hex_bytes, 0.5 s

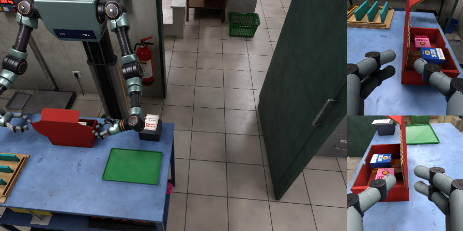R -812 1063 844, 94 34 -9, -10 0 -100, 23, tips 0 -21 145, 12 20 147, -12 20 147. L -423 1065 803, -93 34 10, 10 0 99, 24, tips 0 20 146, 12 -20 147, -12 -20 147. Base. Camera 1248, -1 77 64, 100 2 0

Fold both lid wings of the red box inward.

89C7D49C8800800800FFF8008607E08007A77E68007AC7E78A58229CB800800800F358007A27E380083F7EC80082F7E7800800800
